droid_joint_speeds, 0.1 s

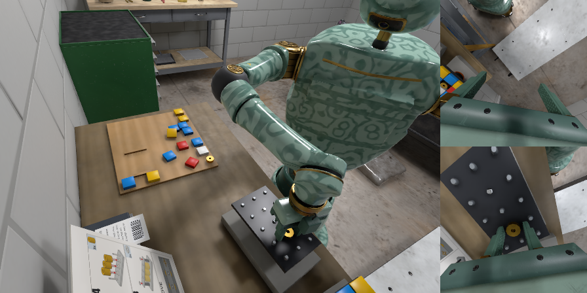R joints 106 19 -100 82 126 -99 52, 550 -75 118, 0 0 -100, -65 76 0, 39. L joints 104 58 -71 94 -145 145 159, 506 356 257, 0 0 -100, 0 100 0, 110. Torso joints 262. Base. Camera 882 -148 625, -70 -25 -67, -40 91 7

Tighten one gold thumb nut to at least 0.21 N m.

[-0.16, 0.01, 0.23, -0.01, -0.07, -0.22, -1.89, 0.64, 0.00, 0.00, 0.00, 0.00, 0.00, 0.00, -0.01, 0.00, -0.001, 0.000, 0.000, 0.00]
